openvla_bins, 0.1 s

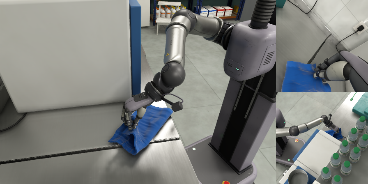R -19 105 645, -15 86 49, -97 -4 -23, 0, tips 12 33 106, 18 44 106, 2 44 106, -10 38 102. Camera 1437, 0 -80 -60

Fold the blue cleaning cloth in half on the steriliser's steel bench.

126 128 129 127 125 134 0 128 128 128 128 128 128 128 128 128 128 128 128
